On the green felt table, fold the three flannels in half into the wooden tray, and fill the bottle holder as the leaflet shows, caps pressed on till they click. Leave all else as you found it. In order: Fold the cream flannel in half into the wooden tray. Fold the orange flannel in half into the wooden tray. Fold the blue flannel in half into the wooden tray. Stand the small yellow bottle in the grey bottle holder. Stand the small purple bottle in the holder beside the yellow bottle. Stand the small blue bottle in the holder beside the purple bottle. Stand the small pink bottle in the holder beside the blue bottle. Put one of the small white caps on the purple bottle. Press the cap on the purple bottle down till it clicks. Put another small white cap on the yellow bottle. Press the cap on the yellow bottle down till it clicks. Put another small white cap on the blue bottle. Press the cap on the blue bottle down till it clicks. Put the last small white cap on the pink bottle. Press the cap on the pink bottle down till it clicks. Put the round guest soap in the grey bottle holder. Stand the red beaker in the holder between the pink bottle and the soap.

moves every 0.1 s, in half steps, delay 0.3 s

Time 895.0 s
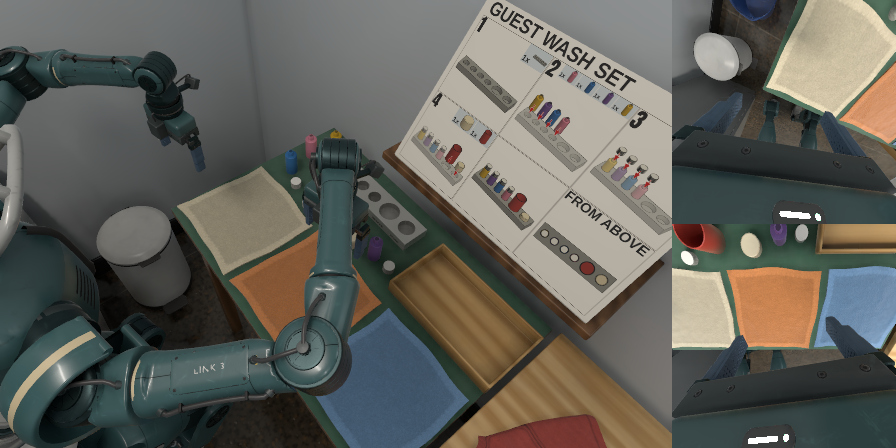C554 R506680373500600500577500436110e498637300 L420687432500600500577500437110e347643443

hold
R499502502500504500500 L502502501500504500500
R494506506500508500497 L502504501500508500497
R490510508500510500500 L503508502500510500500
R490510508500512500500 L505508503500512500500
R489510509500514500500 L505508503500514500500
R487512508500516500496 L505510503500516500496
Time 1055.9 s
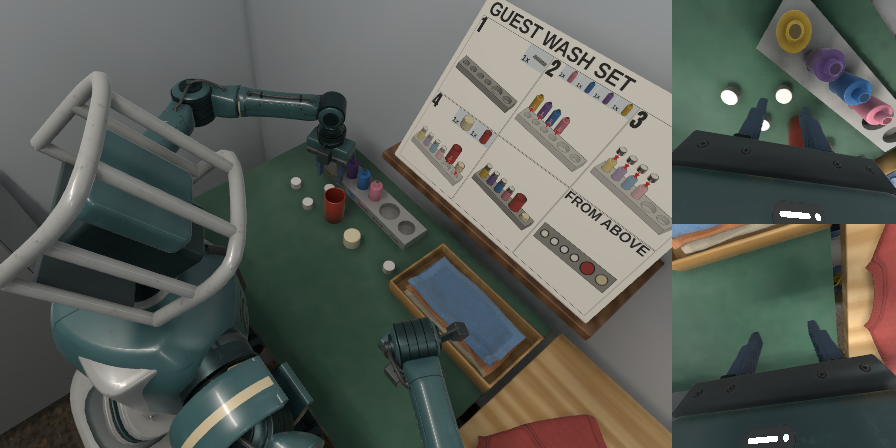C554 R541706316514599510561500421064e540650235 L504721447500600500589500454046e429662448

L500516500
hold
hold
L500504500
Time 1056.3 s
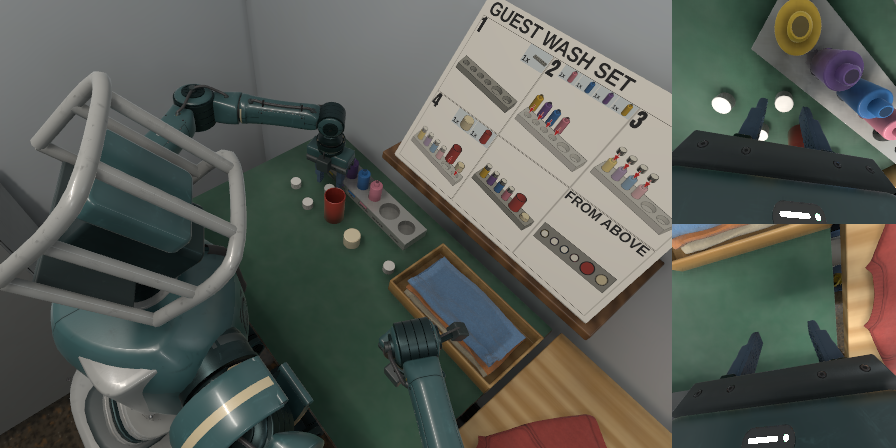C554 R541706316514599510561500421064e540650235 L503726447500600500589500454046e429665447

L500510500500500500497
L500518500
L501522498
L499524497
L498522499500498500500e503502499
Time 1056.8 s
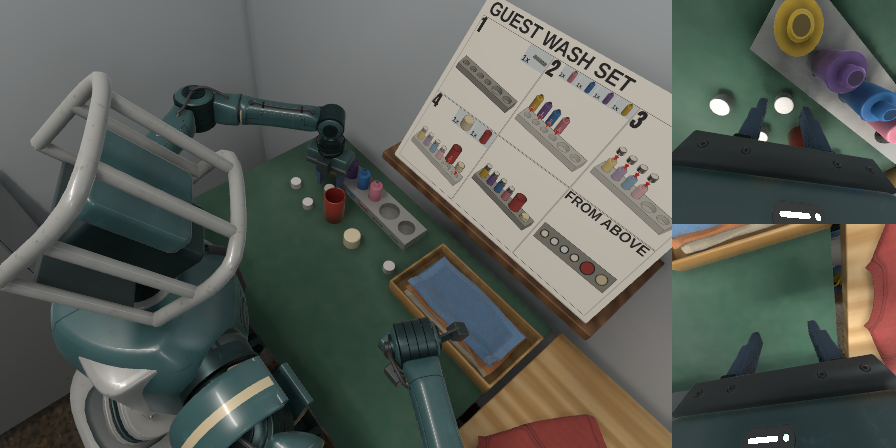C554 R541706316514599510561500421064e540650235 L503728447500600500589500454043e429666447

L500518500
L502512501
L500508500
hold
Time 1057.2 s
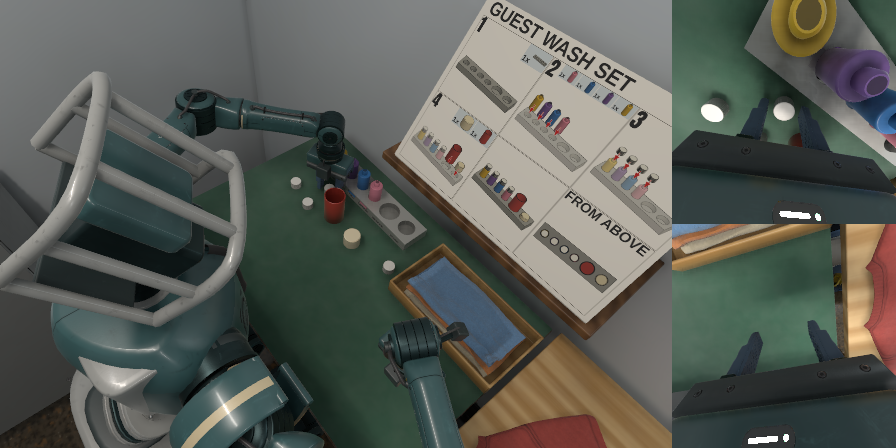C554 R541706316514599510561500421064e540650235 L503733447500600500589500454043e429667447

hold
L500500500500500500460
L500500500500500500460
L500500500498500499460
L500500500498500499467
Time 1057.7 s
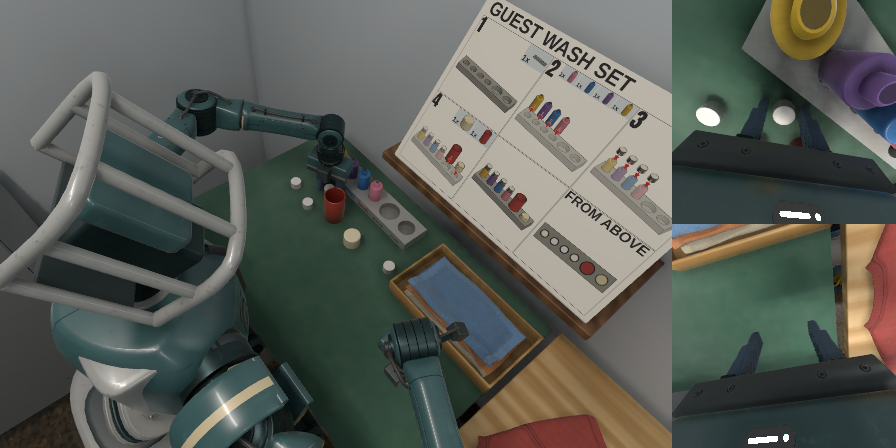C554 R541706316514599510561500421064e540650235 L503734447500600500589500454043e429667447

L500500500
hold
hold
hold
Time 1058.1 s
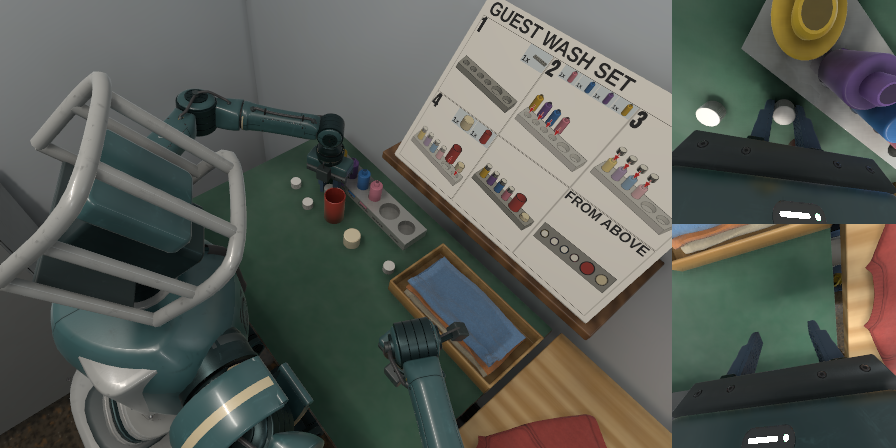C554 R541706316514599510561500421064e540650235 L503734447500600499589499454027e429667447

L500492500
L500484500
L500478500502500501500
L500476500
L500474500
L500474500
